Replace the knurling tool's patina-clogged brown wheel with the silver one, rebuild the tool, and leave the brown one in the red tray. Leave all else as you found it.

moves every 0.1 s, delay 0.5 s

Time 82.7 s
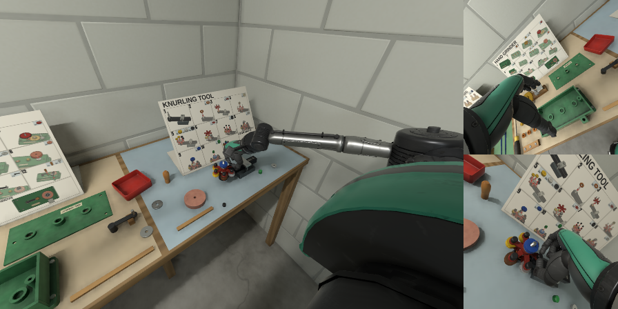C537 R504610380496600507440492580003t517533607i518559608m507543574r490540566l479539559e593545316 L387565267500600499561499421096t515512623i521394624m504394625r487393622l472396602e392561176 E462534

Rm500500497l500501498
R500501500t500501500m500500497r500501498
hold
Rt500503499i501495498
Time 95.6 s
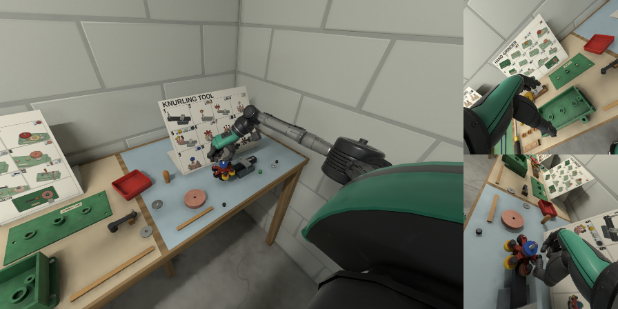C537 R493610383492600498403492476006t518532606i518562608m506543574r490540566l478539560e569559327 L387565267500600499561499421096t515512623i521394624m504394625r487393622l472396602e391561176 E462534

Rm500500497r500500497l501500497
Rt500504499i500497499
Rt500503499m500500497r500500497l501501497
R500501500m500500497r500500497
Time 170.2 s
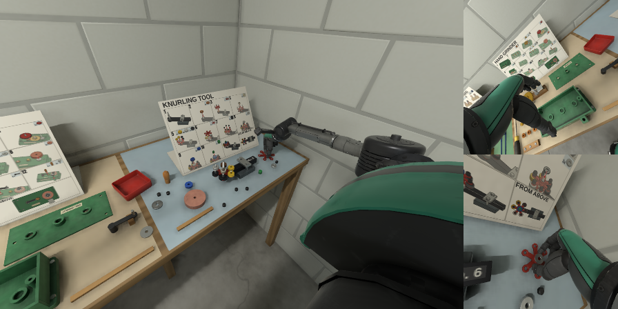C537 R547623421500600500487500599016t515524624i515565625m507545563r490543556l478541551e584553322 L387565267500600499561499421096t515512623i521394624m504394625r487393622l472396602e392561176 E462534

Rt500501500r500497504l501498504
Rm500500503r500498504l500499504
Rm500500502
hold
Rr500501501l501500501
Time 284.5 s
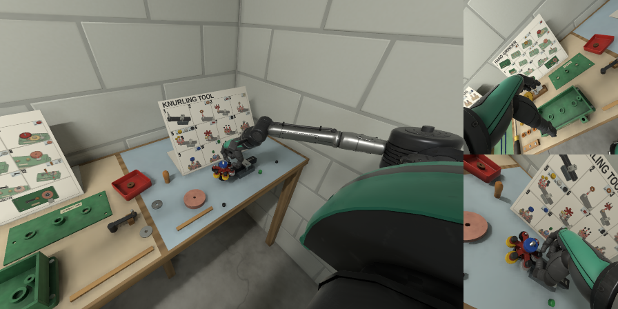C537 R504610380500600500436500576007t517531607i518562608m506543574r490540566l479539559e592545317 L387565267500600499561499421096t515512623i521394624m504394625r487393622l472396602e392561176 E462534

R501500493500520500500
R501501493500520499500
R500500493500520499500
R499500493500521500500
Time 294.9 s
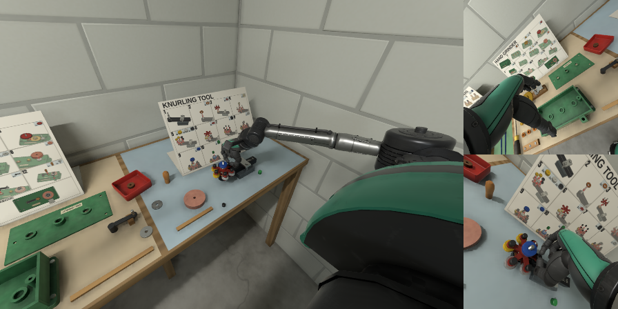C537 R502610382499600500437499577001t517534606i518556608m506545563r490543556l478542551e590547319 L387565267500600499561500421096t515512623i521394624m504394625r487393622l472396602e391561177 E462534

hold
hold
hold
Rt501510495i502490494
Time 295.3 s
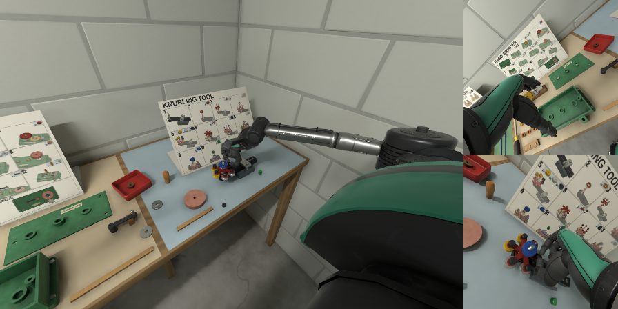C537 R503610381500600500437500577001t517534607i518556608m506545563r490543556l478542551e590547318 L387565267500600499561499421096t515512623i521394624m504394625r487393622l472396602e392561176 E462534

Rt500500499i500499500
Rt500499500i500501500
Rt500498500i500502500
Rt500497500i500503500
R500499500t500496500i499507500m500499502r500499502l500499501
Rt500493499i499509499m500499506l500498503
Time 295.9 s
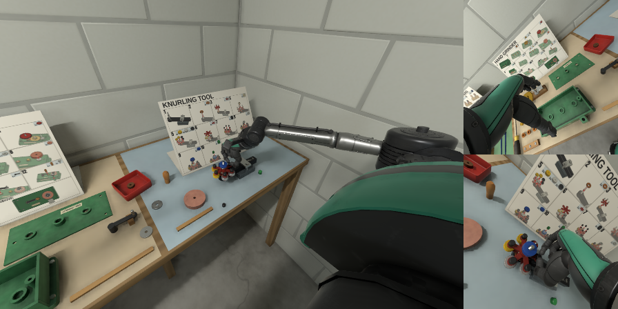C537 R503610381500600500437500577001t518534607i518556609m506545563r490543556l478542551e590546318 L387565267500600499561499421096t515512623i521394624m504394625r487393622l472396602e392561176 E462534

Rt500496499r500498506l501498506
Rt500499500m500500506r500500504l500499504
Rm500500505r500500503l500500503
R500493499m500500504r500500502l500500502
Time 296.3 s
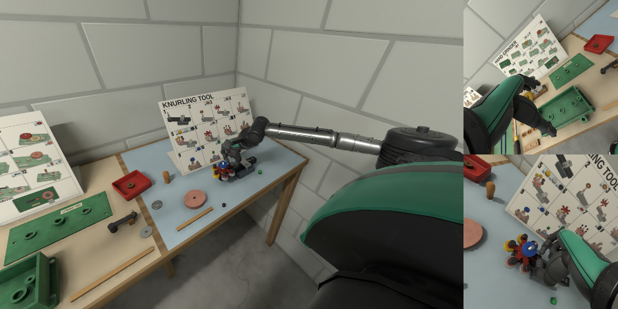C537 R503609381500600500436500577005t518531607i518558609m506545563r490543556l478542551e590546319 L387565267500600499561499421096t515512623i521394624m504394625r487393622l472396602e392561176 E462534

R500482498m500500503r500500502
R499474492500497499500r500500502
R498475483500493500500r500500502l501500501
R497481473500488500500
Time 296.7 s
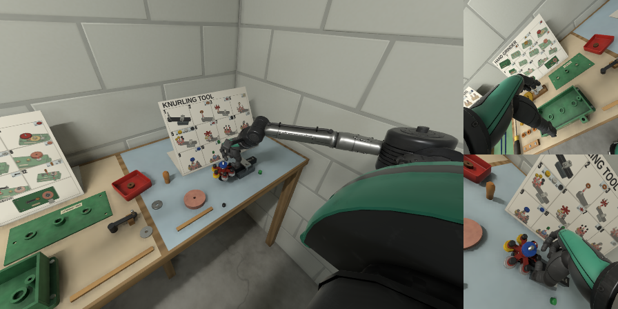C537 R503609381500600500436500577013t517526606i517566608m506543569r490541562l478540556e590546319 L387565267500600499561499421096t515512623i521394624m504394625r487393622l472396602e392561176 E462534

R496490466500485500500r500499501
R495496461500483500500r500499501l500499501
R495500460499482500500
R495501460499482500500
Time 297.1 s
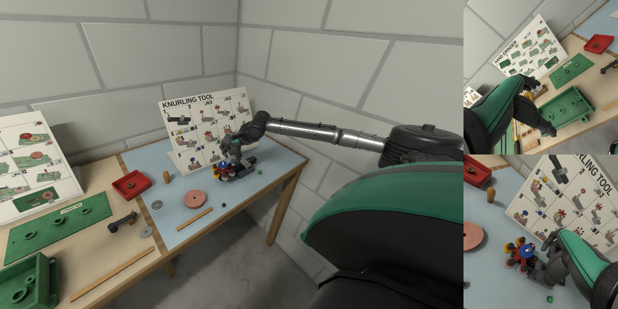C537 R502602379500600500434500576013t518527607i517567608m506543574r490541564l478540558e592543317 L387565267500600499561499421096t515512623i521394624m504394625r487393622l472396602e392561176 E462534

R495503462499482500500
R496510466499484500500
R497520472499488500500
R498532480499492500500
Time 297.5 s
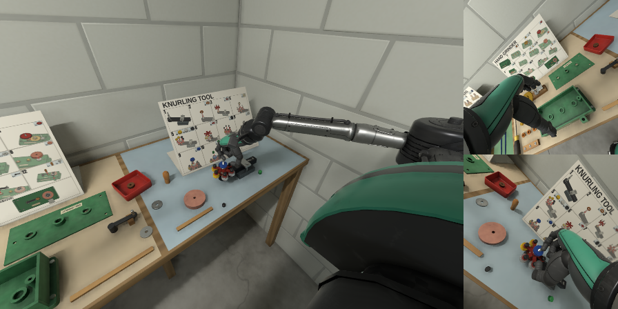C537 R501598367500600501422500562013t518527607i517567608m506543574r490540566l479539559e596539315 L387565267500600499561499421096t515512623i521394624m504394625r487393622l472396602e392561176 E462534

R499542489
R500543496
R500535499
R500522500
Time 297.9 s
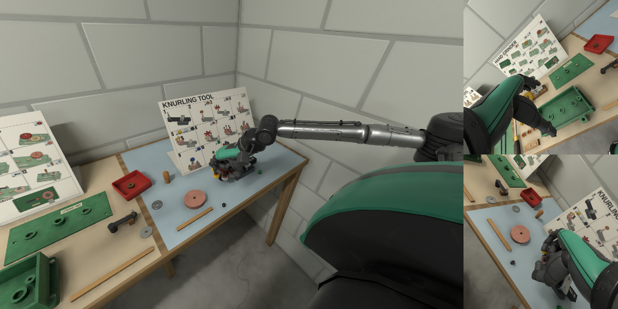C537 R499600351500600500409500541013t518527607i517567608m506543574r490540566l478539560e599536312 L387565267500600499561499421096t515512623i521394624m504394625r487393622l472396602e392561176 E462534

R500510500
hold
hold
hold
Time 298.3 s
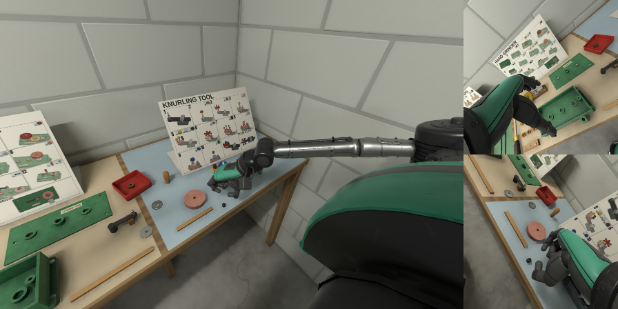C537 R499617345500600499406501535013t518527607i517567608m506543574r490540566l478539560e597541313 L387565267500600499561499421096t515512623i521394624m504394625r487393622l472396602e392561176 E462534

hold
R500507500
R500514501t500503500i500497500
R500517500t500505500i500495500
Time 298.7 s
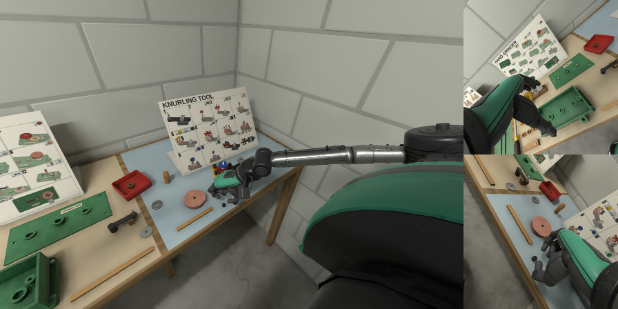C537 R499621346500600499406500535013t518527607i517567608m506543574r490540566l478539560e596542314 L387565267500600499561499421096t515512623i521394624m504394625r487393622l472396602e392561176 E462534

R500514501
R500508500i501495500
Rt500502500i501495500
R501499500501500500500i501495500
Rt500502500i500495500
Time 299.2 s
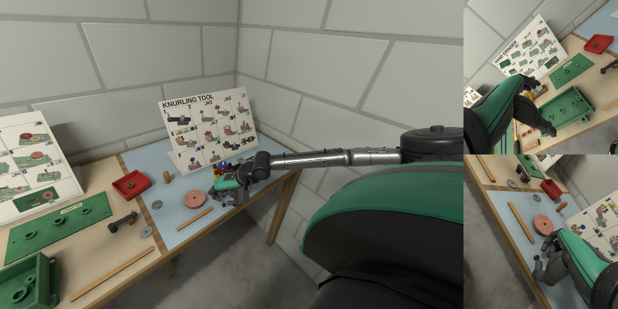C537 R499626346500600499406501535009t518530607i518564608m506543574r490540566l478539560e595544314 L387565267500600499561499421096t515512623i521394624m504394625r487393622l472396602e392561176 E462534

Rt500503500i500495500
Rt500500499i500499499
Rt501503497i501497497m500500497r500500498l501501498
Rr500500497
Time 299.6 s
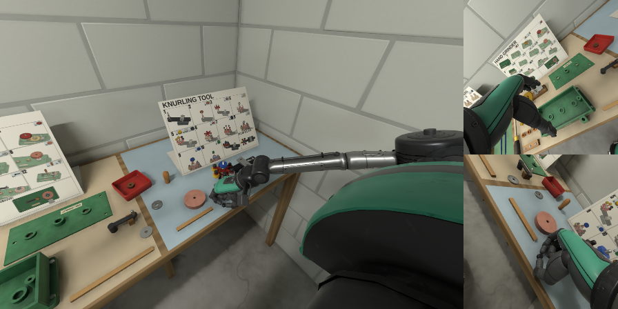C537 R499628346500600500406500535003t518533607i519559608m506543574r490540566l478539560e595545315 L387565267500600499561499421096t515512623i521394624m504394625r487393622l472396602e392561176 E462534

Rt500504498i500496498m500500497r500500497l501500497
Rm500500497r500500497l501500497
Rt500502500i501496499m500500497r500500497
Rt500501500i501497499m500500497r500500497l500500498
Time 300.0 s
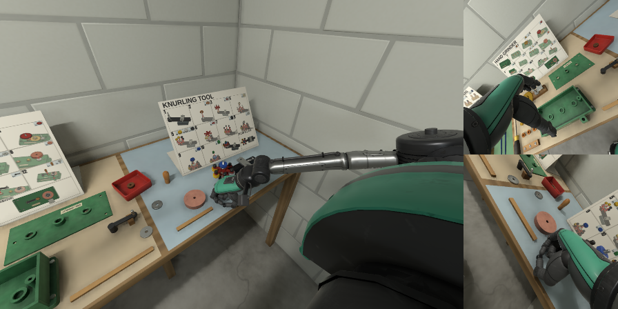C537 R499628346500600500406500535002t518533606i519557608m506543574r490540566l479539559e595545315 L387565267500600499561499421096t515512623i521394624m504394625r488393622l472396602e392561176 E462534

Rr500501498l500501499
hold
R500500500r500501500
R500498500
